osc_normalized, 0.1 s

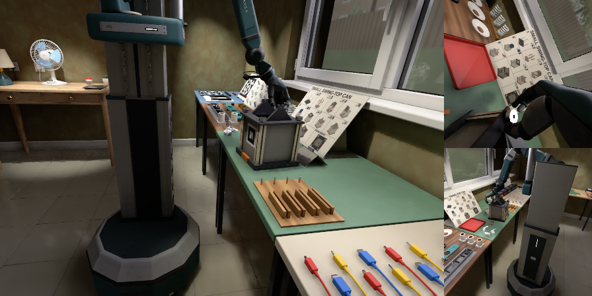R 68 605 905, 30 13 -95, -38 92 0, 33, tips 16 22 125, 23 71 126, 6 71 126. Base. Camera 1024 240 1095, -92 12 -36, 11 99 5

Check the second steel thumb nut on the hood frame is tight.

[-0.001, -0.001, -0.008, 0.000, 0.000, 0.000, 0.55, 0.000, 0.000, 0.000, 0.000, 0.000, 0.000, 0.000, 0.000, 0.000, 0.000, 0.000, 0.000]
